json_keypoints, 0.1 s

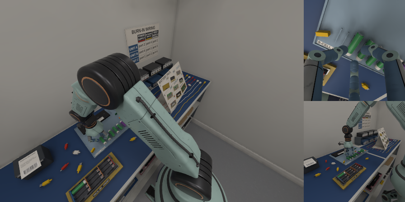R 467 139 61, 0 1 -100, 4 -100 -1, 29, tips 0 -23 147, 19 11 146, -20 12 147. Base. Camera 26 148 680, 47 -53 -70, -75 -66 0
{"arm": {"points": [467.3, 138.2, 181.2, 466.5, 163.6, 61.3, 468.2, 114.3, 61.0], "thumb": [0.0, -22.6, 146.8], "index": [19.5, 11.4, 146.4], "middle": [-19.7, 11.5, 146.7]}, "base": [0.0, 0.0, 0.000]}

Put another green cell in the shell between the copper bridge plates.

{"arm": {"points": [468.0, 136.5, 175.5, 467.9, 161.4, 55.6, 469.3, 112.3, 55.5], "thumb": [0.0, -22.1, 146.8], "index": [19.1, 11.3, 146.3], "middle": [-20.1, 11.5, 146.7]}, "base": [0.0, 0.2, 0.000]}
